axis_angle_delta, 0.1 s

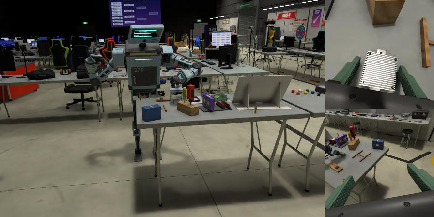R 319 -388 356, 78 50 -36, 59 -79 18, 110. L 571 256 34, 67 -2 -74, -2 -100 1, 78. Base. Camera 2566 -87 611, -95 10 -30, 12 99 -2

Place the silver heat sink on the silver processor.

left position: 0.0 0.0 0.0; gripper: 3.8
base: 0.0 0.0 0.0
